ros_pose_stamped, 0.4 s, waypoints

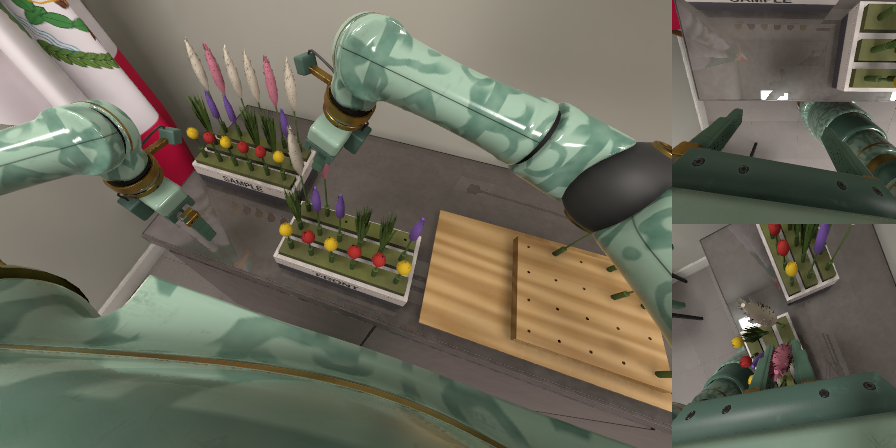R 435 151 277, 7 33 -94, 98 -20 0, 22. L 276 373 202, 6 -2 -100, -24 -97 0, 110. Base. Camera 115 21 637, 48 16 -86, 31 -95 0
right_pose: {position: {x: 0.4349, y: 0.1507, z: 0.2769}, orientation: {x: -0.763, y: -0.623, z: -0.136, w: 0.108}}
right_gripper: {position: 0.0217}
left_pose: {position: {x: 0.2764, y: 0.3734, z: 0.2025}, orientation: {x: 0.992, y: -0.122, z: 0.033, w: 0.004}}
left_gripper: {position: 0.1100}
base: {forward: 0.0000, left: 0.0000, turn_left: 0.000}

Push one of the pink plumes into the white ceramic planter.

right_pose: {position: {x: 0.4358, y: 0.1496, z: 0.2676}, orientation: {x: -0.763, y: -0.623, z: -0.136, w: 0.107}}
right_gripper: {position: 0.0164}
left_pose: {position: {x: 0.2764, y: 0.3733, z: 0.2026}, orientation: {x: 0.992, y: -0.122, z: 0.033, w: 0.003}}
base: {forward: 0.0002, left: 0.0001, turn_left: 0.000}
